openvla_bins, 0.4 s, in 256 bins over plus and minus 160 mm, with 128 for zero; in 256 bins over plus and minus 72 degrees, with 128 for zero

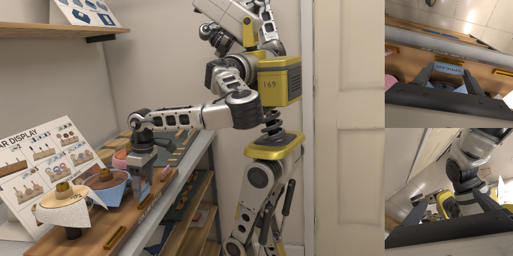R 224 -313 1358, 79 61 -10, 34 -57 -75, 110. L -146 178 903, -3 95 30, -28 28 -92, 71. Base. Camera 467, -11 -96 -26

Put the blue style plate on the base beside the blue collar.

128 128 128 128 128 128 255 128 136 131 127 128 129 142 128 128 128
